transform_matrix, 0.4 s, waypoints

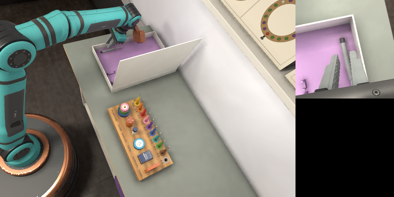R 711 122 854, -37 23 -90, 25 96 15, 19. Camera 230 -516 1743, 43 25 -87, 74 -64 18
matrix: -0.897 0.247 -0.366 0.711 0.169 0.958 0.231 0.122 0.408 0.146 -0.901 0.854; gripper: 0.019

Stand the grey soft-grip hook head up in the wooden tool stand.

matrix: -0.872 0.240 -0.426 0.717 0.215 0.971 0.107 0.128 0.439 0.001 -0.899 0.833
